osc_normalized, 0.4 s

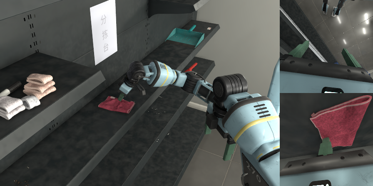R 508 -639 1138, 36 -28 -89, 64 77 1, 0. L 325 -21 1347, 0 0 -100, 0 100 0, 110. Camera 735 515 1949, -23 -80 -55, -96 27 1

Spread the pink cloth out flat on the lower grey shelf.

[0.000, 0.000, 0.000, 0.000, 0.000, 0.000, 0.93, 0.000, 0.000, 0.000, 0.000, 0.000, 0.000, -1.00]
